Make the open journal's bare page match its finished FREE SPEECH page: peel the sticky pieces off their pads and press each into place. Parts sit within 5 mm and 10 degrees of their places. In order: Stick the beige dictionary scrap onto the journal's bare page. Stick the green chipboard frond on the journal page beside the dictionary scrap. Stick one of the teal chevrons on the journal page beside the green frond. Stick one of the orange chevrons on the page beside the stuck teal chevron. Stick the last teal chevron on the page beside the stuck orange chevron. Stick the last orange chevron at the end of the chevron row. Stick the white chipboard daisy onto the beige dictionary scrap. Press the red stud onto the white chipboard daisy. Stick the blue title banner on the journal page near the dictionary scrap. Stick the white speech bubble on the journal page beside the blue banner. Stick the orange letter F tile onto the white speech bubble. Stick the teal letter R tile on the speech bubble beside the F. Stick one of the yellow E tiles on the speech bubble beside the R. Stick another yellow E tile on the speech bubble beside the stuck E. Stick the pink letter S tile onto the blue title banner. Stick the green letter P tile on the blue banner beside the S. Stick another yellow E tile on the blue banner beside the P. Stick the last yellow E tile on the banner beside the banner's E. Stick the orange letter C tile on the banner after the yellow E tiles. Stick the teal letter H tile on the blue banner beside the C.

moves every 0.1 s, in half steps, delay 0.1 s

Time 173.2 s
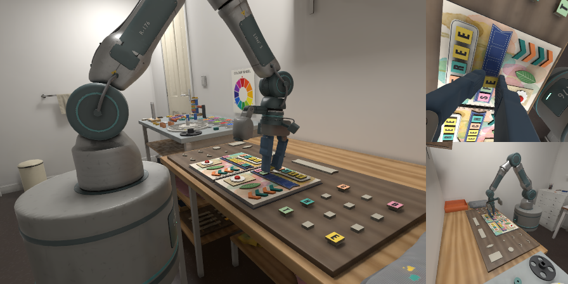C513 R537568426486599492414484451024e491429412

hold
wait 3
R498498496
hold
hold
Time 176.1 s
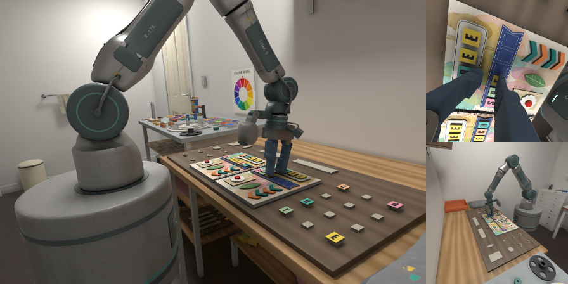C513 R540572427485599492414483452028e495433414

hold
R497522499
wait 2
R497494499
R497468495500500500503
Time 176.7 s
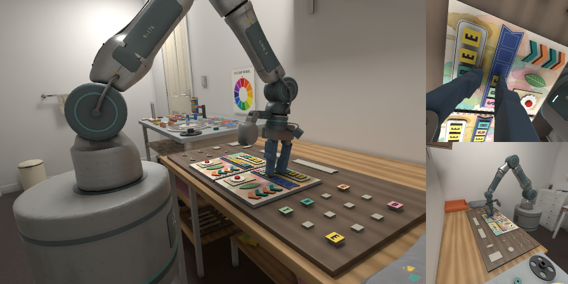C513 R540572427485599492414483452028e496433414

R499456476
R501462453
R507478423498500501500
R512486405497500504500
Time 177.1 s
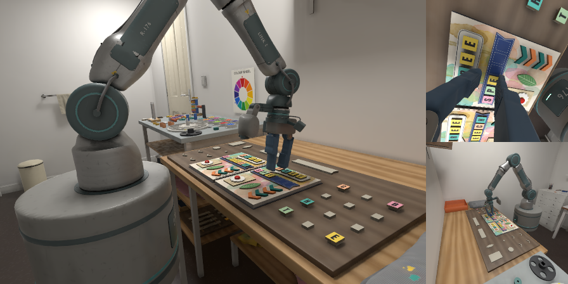C513 R540566423485599492414483452031e492429410

R513492394
R511496390497500504500
R510498388497500504500
R511500390497500504500
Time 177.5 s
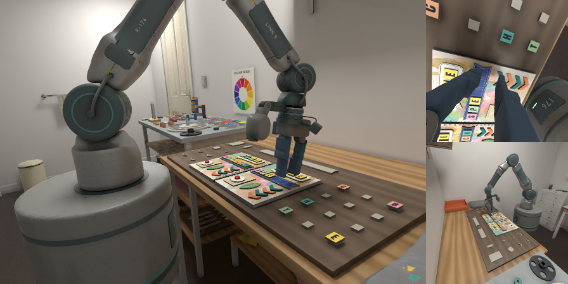C513 R543565400482598491414480452031e494429397

R513502389497500504500
R514504391495500503500
R514506391495500503500
R512508392495500503500
